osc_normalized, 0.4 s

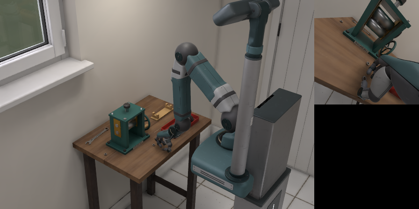R 460 -49 4, 0 0 -100, 99 -16 0, 13, tips 18 27 106, 17 67 107, 6 43 74. Base. Camera -555 1240 1266, 54 -66 -52, -77 -64 0

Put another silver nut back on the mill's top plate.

[-0.001, -0.003, -0.045, 0.000, 0.000, 0.000, 0.76, 0.000, 0.016, 0.000, 0.000, -0.014, 0.005, 0.000, 0.000, 0.000, 0.000, 0.000, 0.000]
